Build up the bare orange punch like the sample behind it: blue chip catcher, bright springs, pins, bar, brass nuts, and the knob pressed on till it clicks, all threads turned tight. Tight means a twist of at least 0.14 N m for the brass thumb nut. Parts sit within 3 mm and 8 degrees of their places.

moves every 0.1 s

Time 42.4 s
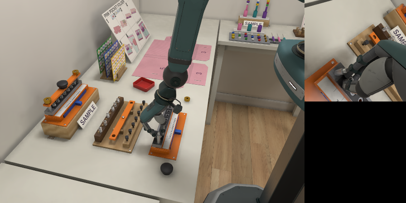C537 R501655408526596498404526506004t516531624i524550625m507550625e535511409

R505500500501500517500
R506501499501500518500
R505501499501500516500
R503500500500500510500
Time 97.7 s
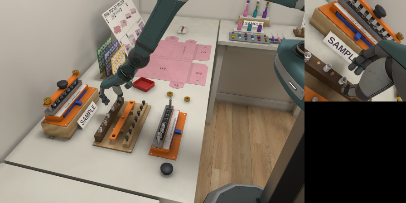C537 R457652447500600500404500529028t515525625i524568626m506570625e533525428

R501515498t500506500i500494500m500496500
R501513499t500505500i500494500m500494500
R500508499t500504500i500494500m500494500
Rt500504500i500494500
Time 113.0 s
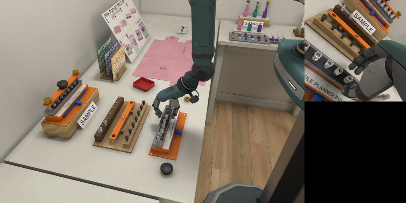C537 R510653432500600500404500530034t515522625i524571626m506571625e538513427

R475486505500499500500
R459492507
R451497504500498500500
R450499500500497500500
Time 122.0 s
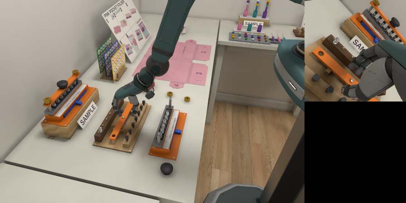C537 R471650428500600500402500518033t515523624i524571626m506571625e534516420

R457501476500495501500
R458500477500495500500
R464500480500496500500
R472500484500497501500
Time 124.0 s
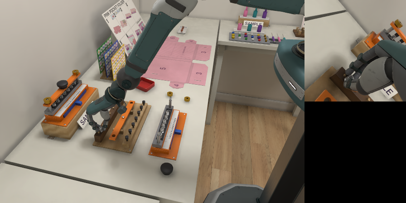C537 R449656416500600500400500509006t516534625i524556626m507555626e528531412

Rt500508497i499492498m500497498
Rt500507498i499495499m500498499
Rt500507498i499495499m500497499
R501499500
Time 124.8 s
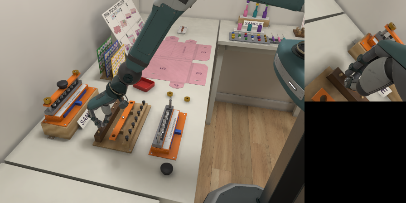C537 R452651418501600500401501510004t515535624i524553626m507555625e530525413

R543495529499507496500t501505499
R546498531499507495500t501506498
R546500532499508495500t501507498i499496498m499497498
R547500533499508495500t501508498
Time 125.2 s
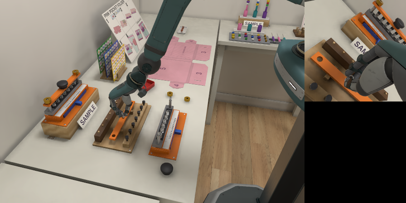C537 R471649430506600498402506521004t515535624i524554626m507555625e535516421

R547500533499509495500t501507498
R546500532499509495500m500497499
R546501528499508494500
R546502523498508493500
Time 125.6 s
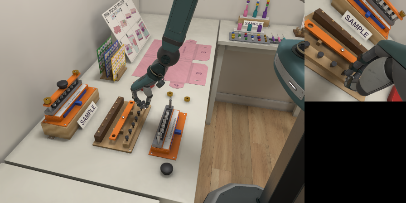C537 R491649442513599495406514532004t515536624i524554625m506555625e540510429

R544504515497507492500
R541506508496505490500
R533505502497503491500t501506499
R524504499497501493500t501504499i499497499m500498499
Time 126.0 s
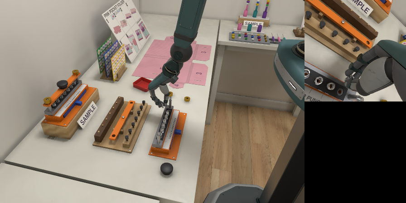C537 R508651445524597489412526539004t515535624i524554625m506555625e543508434

R515503499498501495500
R507501500t501505498
R502500500
hold
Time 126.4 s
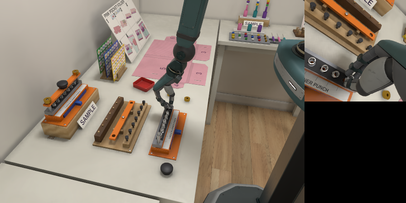C537 R512652445528595487413531539004t516535624i524554626m506555625e544508435

hold
R501505499
R502509499
R500508500
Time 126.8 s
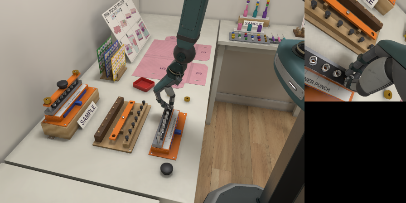C537 R513654445528595487413531539004t516535624i524554626m506555625e543509435

R498505501
R498502500502500503500
R500501500503500507500
R502501499505500512500
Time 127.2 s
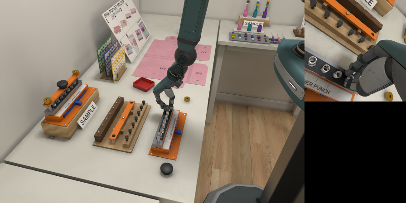C537 R512655445524597489412526539004t516535624i524554626m506555625e542510436

R504501498507500515500
R506501497507500516500t500507498i499497499
R506501498507500514500t500508498m500498499
R504501499504500509500i499496499
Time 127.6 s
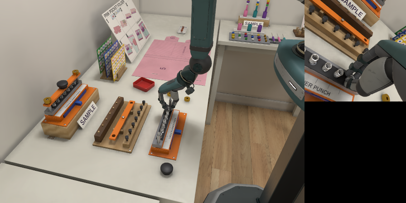C537 R513655445503600499409503541004t515535624i524553626m506555625e541513436

Rt501508498m500497499
Rt501506499m500497499
Rt501505499i499497499m500498499
Rt501504499i499498499
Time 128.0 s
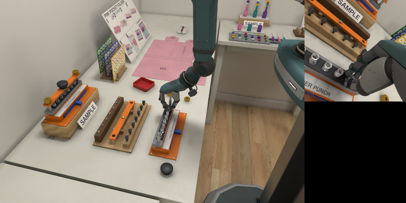C537 R513655444500600500409500541004t515535624i524553626m507555625e541514436

Rt500502500i500499500m500499500
Rt500499500i500501500m500501500
Rt500497500i500503500m500503500
Rt500495500i500505500m500506500
Rt500485500i501520500m500517500
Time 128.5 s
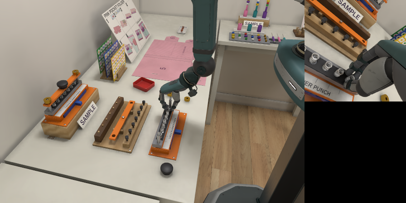C537 R513655444500600500409500541010t515532624i524556626m507558625e540515436

Rt500489500i500516500m500514500
Rt500494500i499510499m500509500
hold
hold
hold
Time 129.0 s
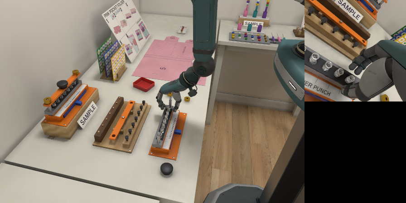C537 R513655444500600500409500541033t515522625i523571625m507571625e540515436

hold
R500498500
R500490500
R500482500
R500478499
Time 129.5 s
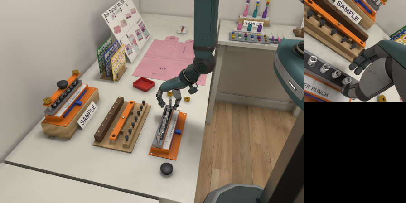C537 R513652444500600500409500541033t515522625i523571625m507571625e542511436

R500478499
R500486500
hold
hold
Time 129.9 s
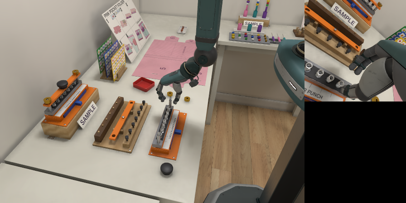C537 R513645444500600500409500541033t515522625i523571625m507571625e545505434

hold
Rt500499500i500502501m500499500
Rt500492501i499510502m499492496
Rt500480502i496523502m498476477
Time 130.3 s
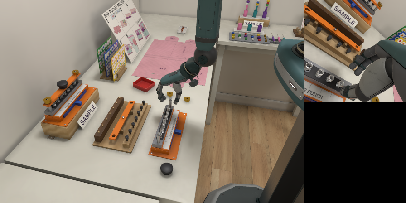C537 R513646444500600500409500541038t515518625i523577627m506566623e545505434

Rt500471500i494528499m499475462
Rt500473497i493524496m498484461
Rm500494475
Ri498506498
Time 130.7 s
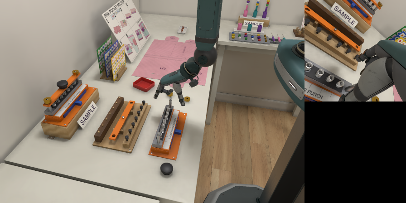C537 R513646444500600500409500541070t515489623i516605624m505544580e545505434

Ri499502499m501499494
Rm501500495
R496500501t500511501i499489501
R488500503500499500500i499487501
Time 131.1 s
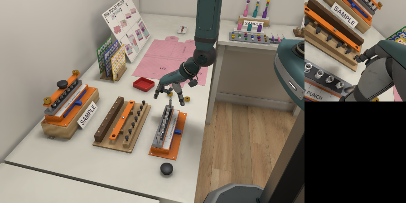C537 R512646445500600500409500541063t515493624i515598626m506543575e545505434

R482500505t500515501i500487501
R481500505500499500500t500512500i500489500
R481499505t500513500i500489500
R481499505500499500500t500513500i500490500
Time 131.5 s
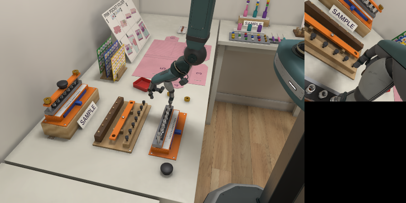C537 R504646447500600500408500540039t515509624i515583626m506543574e544506434

R481500506t500512500i500489500
R481500506t500506500i500497500
R481501506i500496500m500500499
R482503508t500501500i500496500m499500500
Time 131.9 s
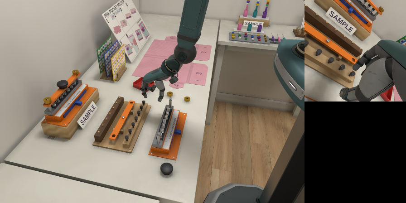C537 R496646449500600500408500539028t515517624i515576626m506544574e543507434

R484505510t500503500m500500501
R487506513500501500500t500504500m500500501
R490508514500502500500i500495499m500500499
R492510515500502501500i500499500m500500499
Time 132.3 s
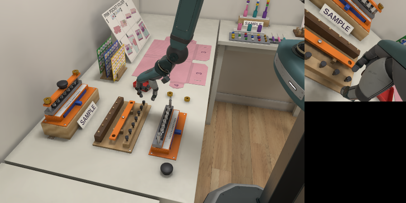C537 R491649455500600500409500541022t515521624i515571625m506543574e542511436

R493510516500502501500
R493510515500502500500m500500501
R495507512500502500500
R498503506
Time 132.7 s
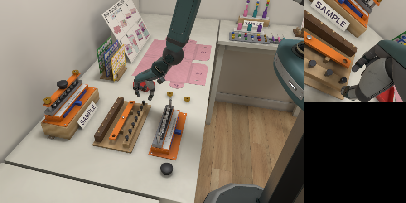C537 R488653460500600500410500543022t515521624i515572626m506543574e541516439

hold
hold
R499506499t500505500i500494500
R498511497500499500500
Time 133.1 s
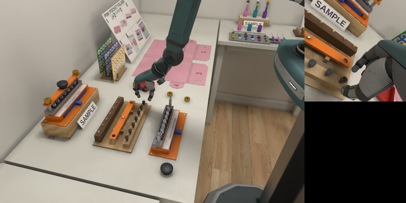C537 R488654460500600500410500543018t515523624i515570626m506543574e540517439

R499514497t500505500i500493500
R500513499t500505500i500493500
R500509500t500504500i500494500
Rt500504500i500493500
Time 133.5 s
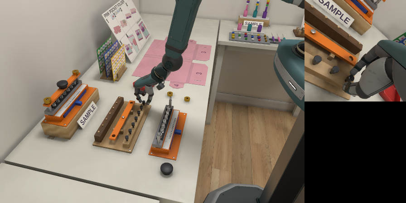C537 R488659459500600500410500543009t515529624i515562626m506543574e539522439

Rt500504500i501493500
Rt500504500i501493500
Rt500505500i501493500
Rt500501500i500496499
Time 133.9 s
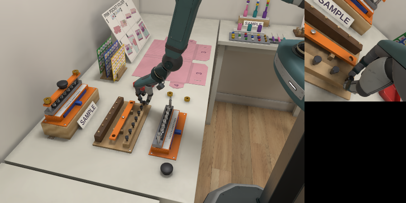C537 R488658459500600500410500543003t515532625i516557627m506543574e539522439

Rt500505498i501493497m500500499
Rt501509497i502490496m500500497
Rt501511496i502488495
Rm500500497
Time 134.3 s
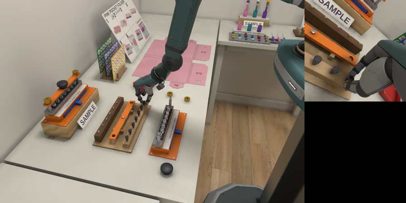C537 R488659459500600500410500543002t515533624i516556626m506543572e539522439

Rm500500497
R501498500i502489496m500500497
R501489500m500500497
R501478499
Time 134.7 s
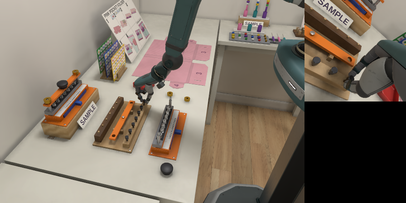C537 R488656459500600500410500543002t515533624i516556626m506544568e539520439

R504466497m500500497
R510460492
R522467483500499500500m500500497
R533481475500498500500
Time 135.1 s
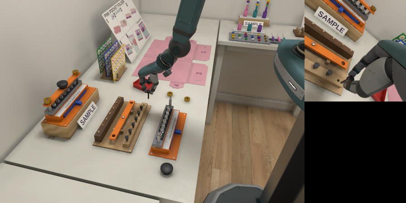C537 R495642454500600500409500542002t515533624i516556626m506544565e545506436

R538494473500498499500m500500497
R537501476500498499500
R530503484
R522503491500500500500m500501499
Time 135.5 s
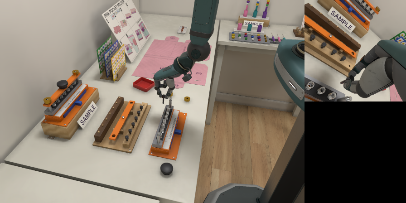C537 R509642446500600500408500540002t515533624i516556626m506544563e547502433

R513502496
R506501498
hold
R500500500
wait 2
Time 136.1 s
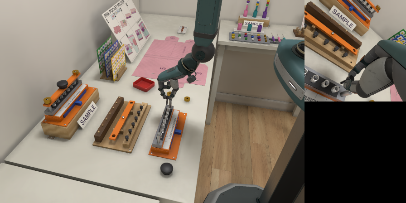C537 R511642445500600500408500540002t515533624i516556626m506545563e547502433

R503503500499500498500
R506506499499500496500
R505509499
R502511499
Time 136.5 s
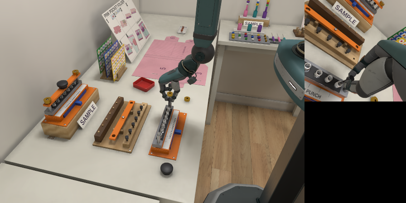C537 R513645445503600499408503540002t515533624i516556626m506545563e546503434

R500512500500500499500
R500512500
R501510499
R500509499
